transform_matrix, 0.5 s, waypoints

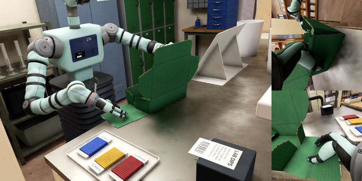R 551 -173 22, 14 78 -61, 96 -26 -12, 48, tips 13 9 105, 18 70 105, 5 70 105. L 623 126 47, 63 -12 -76, 15 99 -3, 38, tips 12 -18 104, 17 -71 105, 3 -66 105. Base. Camera 1175 -693 456, -65 65 -39, 73 68 -9
right matrix: 0.252 0.958 0.137 0.551 0.564 -0.261 0.784 -0.173 0.787 -0.120 -0.606 0.022; gripper: 0.048; thumb: 0.013 0.009 0.105; index: 0.018 0.070 0.105; middle: 0.005 0.070 0.105
left matrix: -0.759 0.150 0.633 0.623 0.094 0.988 -0.121 0.126 -0.644 -0.033 -0.764 0.047; gripper: 0.038; thumb: 0.012 -0.018 0.104; index: 0.017 -0.071 0.105; middle: 0.003 -0.066 0.105
base: 0.000 0.000 0.000

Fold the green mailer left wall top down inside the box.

right matrix: 0.267 0.955 0.125 0.551 0.565 -0.261 0.783 -0.172 0.781 -0.139 -0.609 0.016; gripper: 0.049; index: 0.017 0.070 0.105; middle: -0.002 0.071 0.106
left matrix: -0.763 0.141 0.631 0.629 0.094 0.990 -0.108 0.129 -0.640 -0.023 -0.768 0.040; gripper: 0.023; thumb: 0.013 -0.021 0.103; index: 0.018 -0.065 0.105; middle: 0.004 -0.064 0.105
